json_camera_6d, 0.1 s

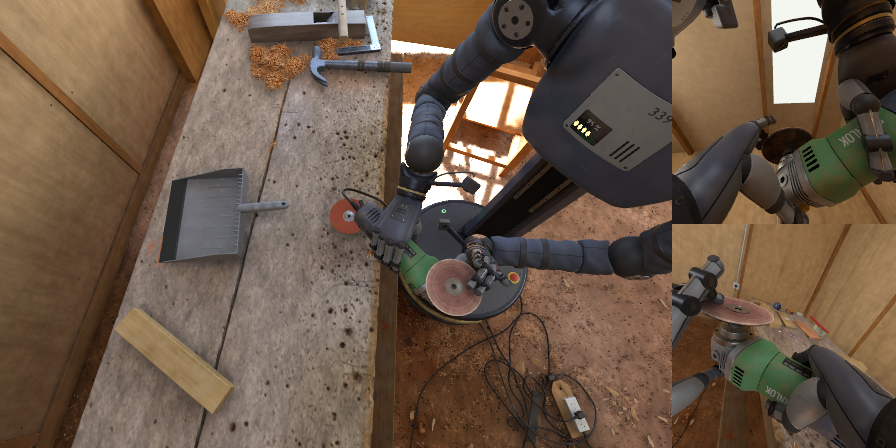R 139 76 686, 9 73 67, -58 59 -57, 30, tips 23 23 122, 20 73 125, 4 63 123, -12 65 121, -28 69 109. L 223 119 616, -68 58 -44, -18 45 88, 96, tips 13 17 120, 25 -134 107, 3 -93 125, -15 -94 122, -36 -121 88. Camera 793, -1 -38 -92
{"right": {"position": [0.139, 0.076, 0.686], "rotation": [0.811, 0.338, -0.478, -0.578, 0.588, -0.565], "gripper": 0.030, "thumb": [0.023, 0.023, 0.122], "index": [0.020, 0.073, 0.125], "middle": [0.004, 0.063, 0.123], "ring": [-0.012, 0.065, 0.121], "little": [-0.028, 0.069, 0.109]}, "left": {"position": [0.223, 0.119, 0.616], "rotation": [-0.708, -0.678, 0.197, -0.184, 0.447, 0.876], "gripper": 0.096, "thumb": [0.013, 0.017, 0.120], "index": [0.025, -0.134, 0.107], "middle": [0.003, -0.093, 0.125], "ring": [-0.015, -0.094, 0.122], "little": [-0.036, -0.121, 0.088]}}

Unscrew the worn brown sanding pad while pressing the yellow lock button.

{"right": {"position": [0.137, 0.077, 0.679], "rotation": [0.836, 0.281, -0.471, -0.534, 0.613, -0.582], "gripper": 0.015, "thumb": [0.022, 0.072, 0.097], "index": [0.020, 0.042, 0.114], "middle": [0.005, 0.055, 0.119], "ring": [-0.012, 0.065, 0.121], "little": [-0.027, 0.066, 0.109]}, "left": {"position": [0.226, 0.123, 0.615], "rotation": [-0.456, -0.850, 0.265, -0.205, 0.390, 0.898], "gripper": 0.096, "thumb": [0.014, 0.021, 0.118], "index": [0.025, -0.138, 0.103], "middle": [0.003, -0.094, 0.125], "ring": [-0.015, -0.095, 0.122], "little": [-0.037, -0.124, 0.084]}}
